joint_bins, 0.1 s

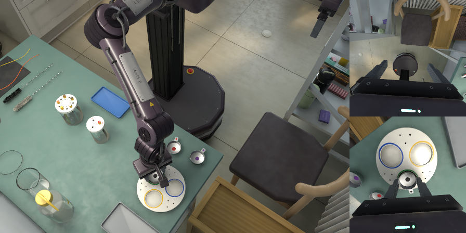R joints -11 106 -23 78 -59 22 106, 334 -654 880, 0 0 -100, -41 -91 0, 49. L joints 131 -3 -119 64 -84 49 149, 532 -7 1146, 0 0 -100, 0 -100 0, 110. Torso joints 721. Camera 603 -897 1853, -30 41 -86, 81 59 -1

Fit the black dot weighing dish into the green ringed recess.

127 127 129 128 128 127 128 107 128 128 128 128 128 128 128 255 128
